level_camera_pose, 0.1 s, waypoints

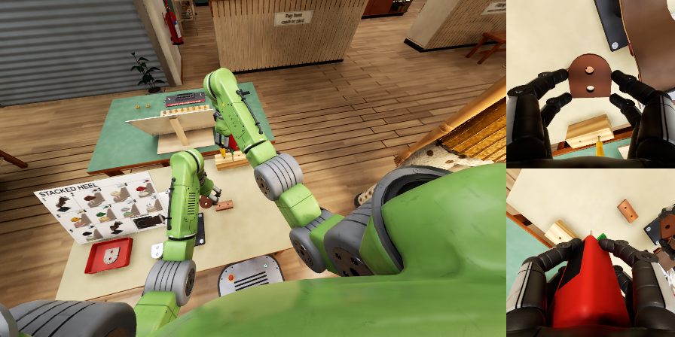R -92 530 463, 0 100 0, -50 0 -86, 20, tips 20 -18 146, 18 18 145, -18 17 145, -18 -18 145. L -193 665 284, 0 100 0, -97 0 22, 54, tips 18 34 146, 18 -37 146, -18 -35 146, -18 36 146. Base. Camera 861, 0 84 54, 100 0 0
R477633366500600500450500414020t500500500i500500500m500500500r500500500 L452666321500600500403500522054t500500500i500500500m500500500r500500500 B500500500

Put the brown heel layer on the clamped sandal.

R477632366500600500450500413005t499521490i500467482m500468483r500531484 L452666321500600500403500522040t500495499i500506499m500506499r500494499 B491485628
